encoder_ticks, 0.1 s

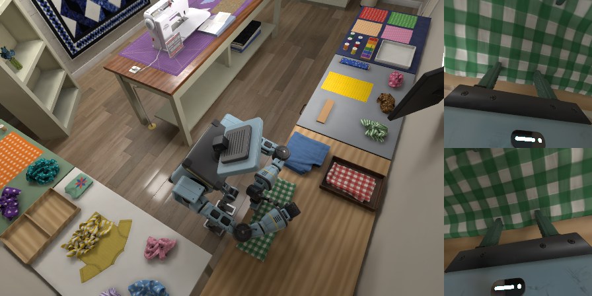R joints 106 10 -84 68 -92 96 -122, 535 -35 16, -23 0 -97, -1 100 0, 67. L joints 106 9 -93 112 62 -94 103, 400 -34 16, 24 0 -97, 0 -100 0, 68. Torso joints 373. Base. Camera 578 -605 1576, -33 46 -82, 87 49 -8
3259,2159,1094,2823,1001,3139,658,67,3249,2146,992,3321,2750,982,3218,68,373,0,0,2048

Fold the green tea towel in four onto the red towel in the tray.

3255,2159,1092,2820,1000,3135,655,68,3246,2146,989,3318,2748,986,3216,68,372,0,0,2048
